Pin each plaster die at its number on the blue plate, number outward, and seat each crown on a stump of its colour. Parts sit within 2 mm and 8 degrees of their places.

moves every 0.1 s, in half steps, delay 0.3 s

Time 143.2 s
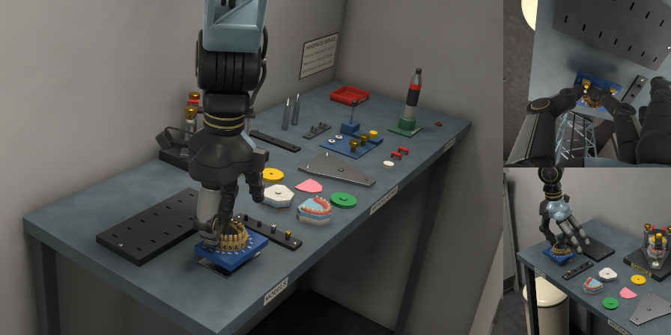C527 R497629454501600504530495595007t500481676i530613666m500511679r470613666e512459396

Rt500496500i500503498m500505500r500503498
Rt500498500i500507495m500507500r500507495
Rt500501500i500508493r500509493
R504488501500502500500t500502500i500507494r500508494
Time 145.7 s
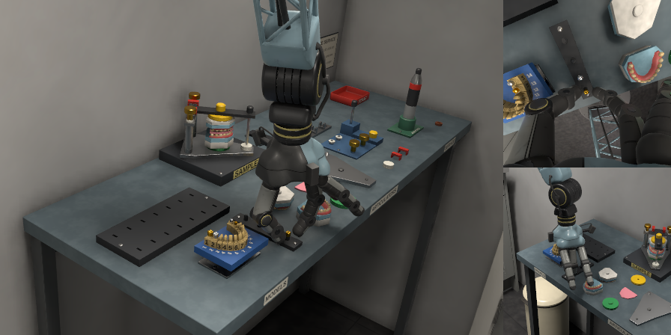C527 R528638473509599506584489553015t500480676i530624657m500518679r470624657e508467416

Rt500499500m500494500
Rt500503499m500497498
R500500500t500505499i500498502m500497498r500496504
R500494500t500506499i500496503m500497498r500494505
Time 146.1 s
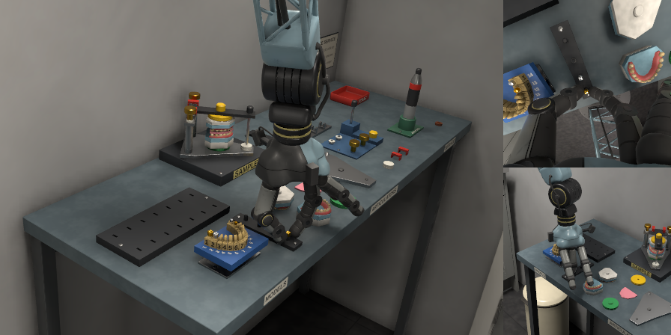C527 R527638472509599506584489553007t500481676i530625657m500512679r470624657e508467416

R500482500i500495504r500493506e501486487
R500458500i500496503
R497430497500498500500i500494505r500495504
R477424492500494500500
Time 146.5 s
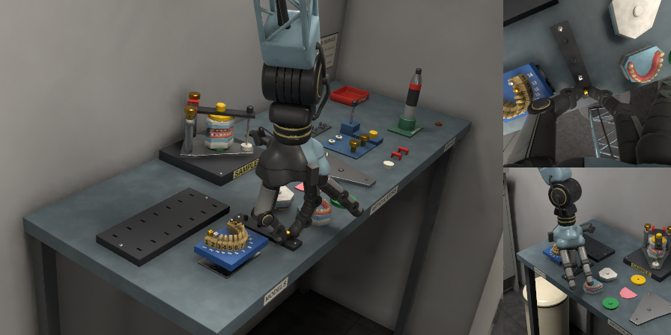C527 R527637472509599505584489553006t500482676i530621660m500511678r470620661e508466415

R441444481500490500500i500495504e509440478
R410470470500490500500e509472459
R396492465500492500500i500499500e506502450
R413510470500494500500e503522456
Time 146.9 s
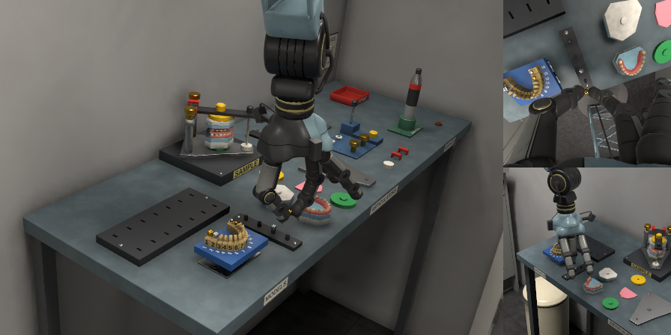C527 R524624471509599506583489555005t500483676i530616664m500512678r470615665e510452412

R450530483499496501500i500499500e498534482
R481534493
R497520500
hold
